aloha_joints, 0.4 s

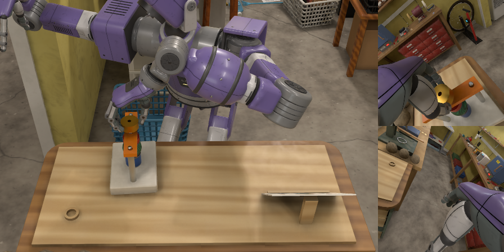R joints 23 88 75 116 101 -115 26, 318 -401 1153, 0 0 -100, 100 0 0, 96, tips 15 -12 123, 21 106 124, 4 106 125, -13 107 122. L joints 134 37 -68 111 100 -77 13, 446 2 1066, 1 0 -100, -40 92 0, 35, tips 16 -24 124, 21 -74 125, 4 -75 125, -12 -70 122. Torso joints 318. Base. Camera 1241 433 1827, -71 -25 -66, -33 94 0
[2.332, 0.639, -1.178, 1.941, 1.753, -1.339, 0.223, 0.37, 0.016, -0.024, 0.124, 0.021, -0.074, 0.125, 0.004, -0.075, 0.125, -0.012, -0.070, 0.122, 0.405, 1.539, 1.308, 2.016, 1.771, -2.011, 0.461, 1.00, 0.015, -0.012, 0.123, 0.021, 0.106, 0.124, 0.004, 0.106, 0.125, -0.013, 0.107, 0.122, 0.318, 0.000, 0.000, 0.000]

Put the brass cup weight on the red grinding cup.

[2.336, 0.655, -1.215, 1.962, 1.746, -1.303, 0.225, 0.22, 0.017, -0.045, 0.118, 0.020, -0.059, 0.122, 0.004, -0.068, 0.123, -0.012, -0.070, 0.122, 0.407, 1.542, 1.310, 2.013, 1.773, -2.013, 0.461, 1.00, 0.015, -0.012, 0.123, 0.021, 0.106, 0.124, 0.004, 0.106, 0.125, -0.013, 0.107, 0.122, 0.316, 0.000, 0.000, 0.000]
